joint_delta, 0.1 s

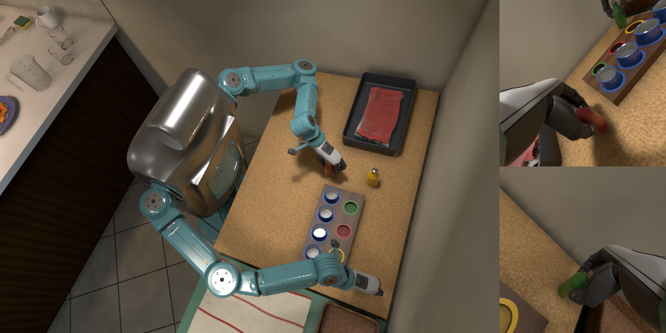R joints 92 25 -81 61 59 -57 35, 729 -175 864, 3 0 -100, 99 12 3, 32, tips 15 22 124, 21 69 126, 4 69 125. L joints 66 48 -59 129 38 -87 60, 497 170 864, 2 0 -100, -99 14 -2, 32, tips 16 -21 124, 21 -67 126, 4 -68 126. Torso joints 211. Base. Camera 667 -333 1984, -36 31 -88, 88 43 -21

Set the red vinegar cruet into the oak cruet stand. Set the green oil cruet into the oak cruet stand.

R500500500500500500500485t500510498i500493498m500497499 L500500500500500500500485t501490498i500505499m500503499
